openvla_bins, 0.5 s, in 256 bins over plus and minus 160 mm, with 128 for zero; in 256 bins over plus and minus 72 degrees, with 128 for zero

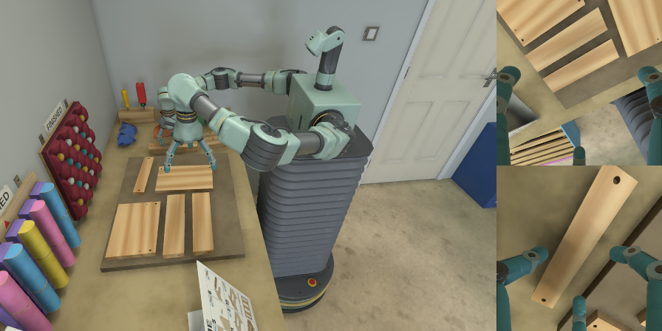R -379 -127 1437, -7 75 66, 17 66 -73, 82, tips 0 -49 147, 42 24 147, -42 24 147. L -185 -20 925, -6 78 63, -16 -63 76, 142, tips 0 82 147, 71 -41 147, -71 -41 147. Base. Camera 900, 6 -78 -63

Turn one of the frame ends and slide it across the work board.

129 119 120 128 128 128 147 128 128 128 128 128 128 128 128 128 128 128 128 128 128 128 255 128 128 128 128 128 128 128 128 128 128 128 128
